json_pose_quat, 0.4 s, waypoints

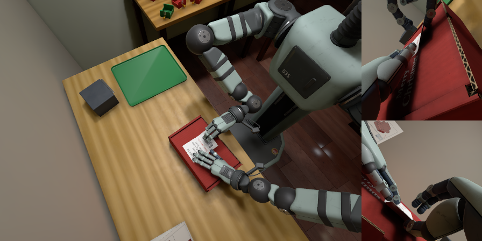R 466 7 101, 70 5 -71, 71 1 71, 20, tips 13 20 105, 19 53 105, 5 53 105, -8 34 54. L 497 97 37, 15 -27 -95, -43 85 -31, 26, tips 47 -87 62, 22 -121 80, 3 -130 84, -15 -122 81. Base. Camera 644 144 759, -17 -35 -92, -87 49 -3
{"right": {"position": [0.466, 0.007, 0.101], "rotation": [0.256, 0.644, 0.663, 0.283], "gripper": 0.020, "thumb": [0.013, 0.020, 0.105], "index": [0.019, 0.053, 0.105], "middle": [0.005, 0.053, 0.105], "ring": [-0.008, 0.034, 0.054]}, "left": {"position": [0.497, 0.097, 0.037], "rotation": [0.044, -0.229, 0.961, -0.151], "gripper": 0.026, "thumb": [0.047, -0.087, 0.062], "index": [0.022, -0.121, 0.080], "middle": [0.003, -0.130, 0.084], "ring": [-0.015, -0.122, 0.081]}, "base": [0.000, 0.000, 0.000]}

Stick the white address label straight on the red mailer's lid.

{"right": {"position": [0.466, 0.007, 0.103], "rotation": [0.255, 0.644, 0.662, 0.285], "gripper": 0.028, "thumb": [0.013, 0.016, 0.105], "index": [0.019, 0.056, 0.105], "middle": [0.005, 0.056, 0.105], "ring": [-0.008, 0.034, 0.056]}, "left": {"position": [0.496, 0.098, 0.036], "rotation": [0.042, -0.232, 0.962, -0.140], "gripper": 0.023, "thumb": [0.047, -0.087, 0.063], "index": [0.022, -0.119, 0.083], "middle": [0.003, -0.127, 0.088], "ring": [-0.014, -0.122, 0.082]}, "base": [-0.001, 0.000, 0.000]}
